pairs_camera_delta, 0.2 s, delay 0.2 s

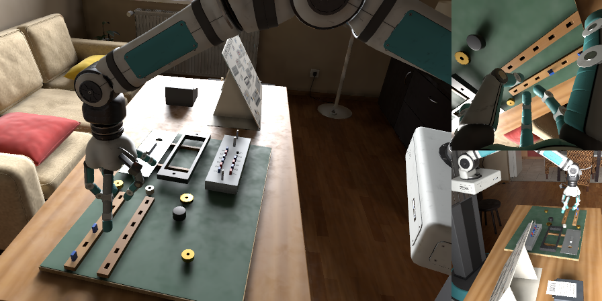R -236 93 761, -4 85 53, -98 -14 15, 27, tips 0 -21 146, 112 -37 129, 12 17 146, -13 18 147, -113 -36 129. Base. Camera 591, 5 -85 -53

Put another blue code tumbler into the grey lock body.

position x=-49 y=+44 z=-21 rotation rx=-0.3 ry=+0.3 rz=+0.5 grip=+1 thumb thumb_x=+0 thumb_y=+0 thumb_z=+0 index index_x=+0 index_y=+0 index_z=+1 middle middle_x=+0 middle_y=+0 middle_z=+0 ring ring_x=+0 ring_y=+1 ring_z=+0 little little_x=+0 little_y=+0 little_z=+0
